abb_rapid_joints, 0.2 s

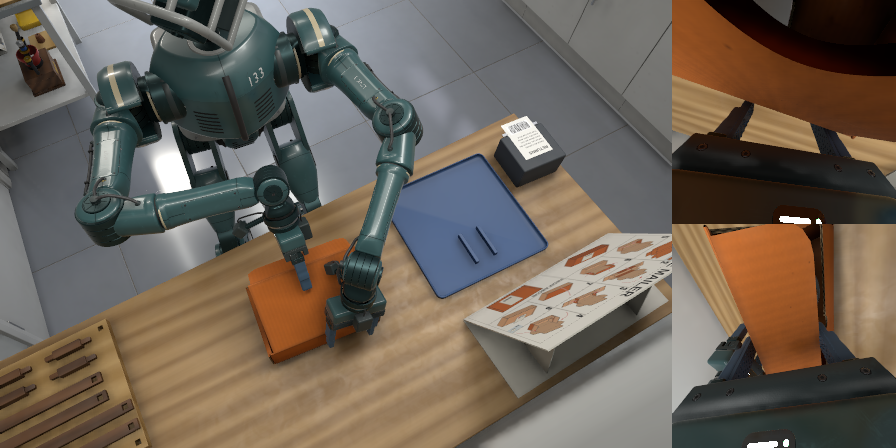R joints 101 15 -91 99 -109 87 -7, 503 11 139, 50 1 -86, -86 -3 -50, 80. L joints 100 14 -112 57 -70 61 40, 643 67 61, 24 -21 -95, 0 98 -22, 80. Torso joints 262. Base. Camera 910 -34 1121, -44 14 -89, 36 93 -3
T_ROB_R: MoveAbsJ [101.0,14.5,-91.1,98.9,-109.2,86.5,-6.5], vmax, fine, tool0;
T_ROB_R: g_MoveTo 79.7;
T_ROB_L: MoveAbsJ [100.3,13.7,-111.9,56.7,-69.9,61.1,40.3], vmax, fine, tool0;
T_ROB_L: g_MoveTo 79.5;
Set_torso [261.6];
Set_base [0.0,0.0,0.0];

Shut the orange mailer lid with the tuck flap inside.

T_ROB_R: MoveAbsJ [100.3,14.3,-91.0,98.0,-107.6,86.6,-7.4], vmax, fine, tool0;
T_ROB_R: g_MoveTo 69.9;
T_ROB_L: MoveAbsJ [100.3,13.6,-111.8,56.5,-69.9,61.2,40.2], vmax, fine, tool0;
Set_base [-0.1,0.0,0.0];
